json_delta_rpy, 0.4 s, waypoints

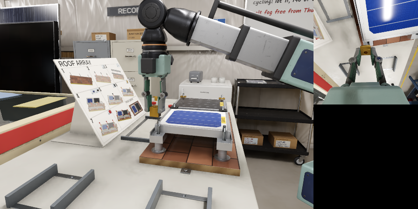R 394 473 1025, 0 0 -100, -75 -66 0, 25. Base. Camera -122 709 1157, 88 -41 -22, -42 -91 0

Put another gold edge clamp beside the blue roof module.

{"arm": {"position": {"x": -26.4, "y": 8.6, "z": -0.6}, "rotation": {"roll": 0.4, "pitch": 0.1, "yaw": 7.9}, "grip": 0.17}, "base": {"forward": 0.0, "left": -0.1, "turn_left": 0.0}}
